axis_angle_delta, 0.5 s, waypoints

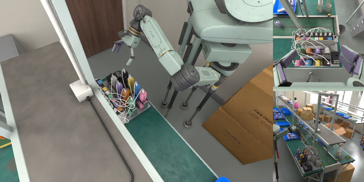R 231 -563 380, 38 -44 -81, -76 -65 0, 120. Base. Camera 831 -431 928, -57 -4 -82, -8 100 0

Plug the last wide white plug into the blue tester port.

done
